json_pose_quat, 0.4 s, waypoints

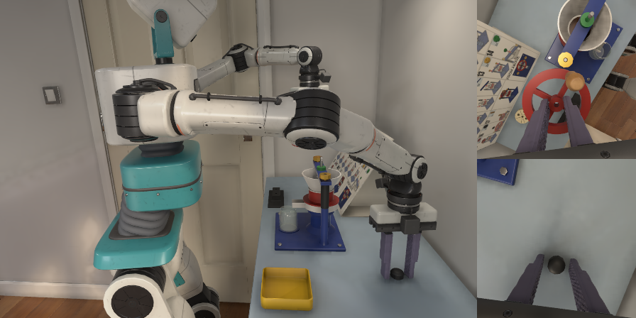R 586 -227 16, 0 0 -100, 100 -10 0, 44. L 499 178 267, 0 0 -100, -91 -42 0, 25. Base. Camera 186 -839 495, 6 96 -27, 99 -8 -6
{"right": {"position": [0.586, -0.227, 0.016], "rotation": [0.000, -0.741, -0.672, 0.002], "gripper": 0.044}, "left": {"position": [0.499, 0.178, 0.267], "rotation": [0.001, 0.843, -0.538, 0.001], "gripper": 0.025}, "base": [0.000, 0.000, 0.000]}

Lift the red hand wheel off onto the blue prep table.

{"right": {"position": [0.587, -0.227, 0.016]}, "left": {"position": [0.502, 0.219, 0.124], "rotation": [0.001, 0.840, -0.542, 0.000], "gripper": 0.000}}
